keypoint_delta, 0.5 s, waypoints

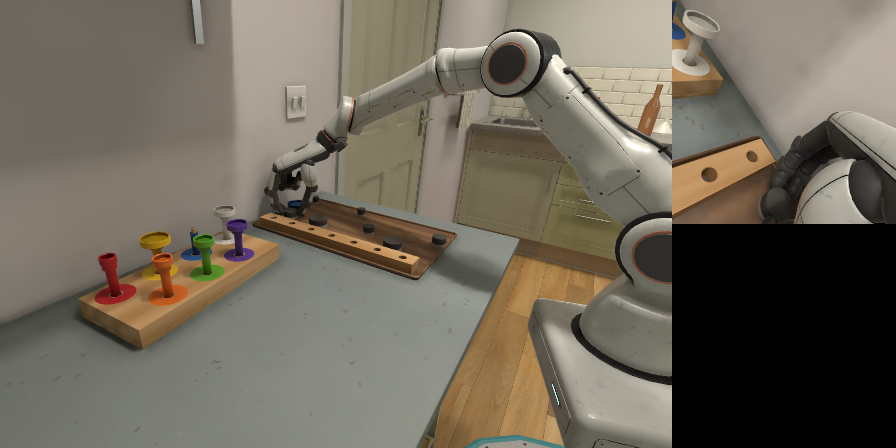R -110 362 953, -7 100 0, -100 -7 5, 32, tips 22 41 176, 34 94 177, 9 94 177, -14 57 93, -30 56 84. Base. Camera 1248, 1 39 92, 100 -3 0

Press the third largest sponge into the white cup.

R496483493483499501517501499t501513497i499494499m500493498r500501492l501502493 B500500500
